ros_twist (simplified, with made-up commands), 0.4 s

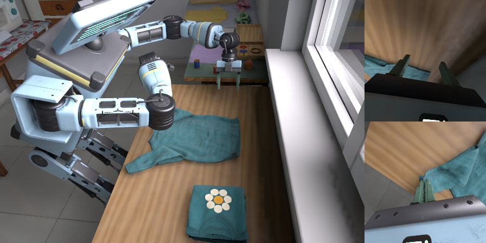R 315 167 70, 10 19 -98, 74 -67 -5, 3. L 618 248 85, 1 -34 -94, 100 -4 2, 75. Base. Camera 605 -885 798, -15 76 -63, 99 14 -6

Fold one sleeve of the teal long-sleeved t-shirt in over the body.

right_twist: {linear: {x: 0.070, y: -0.015, z: 0.122}, angular: {x: 0.20, y: 0.08, z: -0.31}}
right_gripper: {position: 0.001}
left_twist: {linear: {x: 0.000, y: 0.000, z: 0.000}, angular: {x: 0.00, y: 0.00, z: 0.00}}
left_gripper: {position: 0.075}
cmd_vel: {linear: {x: 0.000, y: 0.000}, angular: {z: 0.000}}
